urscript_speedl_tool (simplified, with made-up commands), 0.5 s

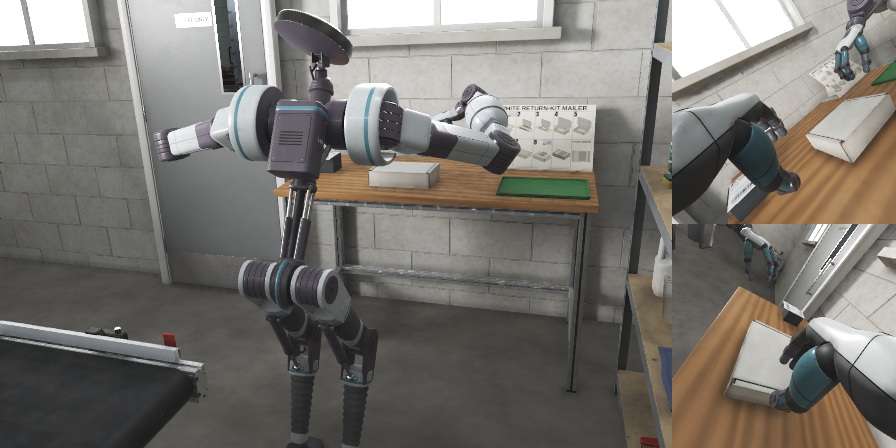R 387 528 2461, -15 98 9, -80 -18 57, 51, tips 22 22 154, 30 93 155, 6 93 155. L -44 516 2515, 43 83 35, -64 55 -53, 71, tips 22 -12 153, 30 -103 155, 6 -103 154. Base. Camera 1519, -2 33 95, 100 5 0

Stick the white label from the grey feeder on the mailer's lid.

right: speedl(in_tool([-0.068, -0.016, 0.031, 0.11, -0.06, 0.38]), a=5)
right: rq_move(198)
right: set_thumb([0.000, 0.013, -0.001])
right: set_index([0.000, -0.016, 0.000])
right: set_middle([0.000, -0.018, 0.000])
left: speedl(in_tool([-0.232, -0.026, 0.044, 0.14, -0.41, -0.56]), a=5)
left: rq_move(181)
left: set_thumb([0.000, -0.029, 0.000])
left: set_index([0.000, 0.028, 0.000])
left: set_middle([0.000, 0.028, 0.000])
set_base([0.000, 0.000, 0.000])
